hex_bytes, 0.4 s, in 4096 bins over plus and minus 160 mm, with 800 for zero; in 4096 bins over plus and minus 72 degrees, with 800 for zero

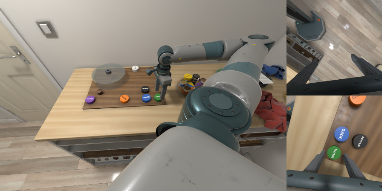R 103 515 469, 0 100 0, -28 0 96, 70. L -521 301 -197, 0 100 0, -64 0 -77, 128. Base. Head -51 49. Camera 574, 0 75 66, 100 0 0

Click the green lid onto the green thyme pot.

803804839800800800731800800800800800800000800800800800800
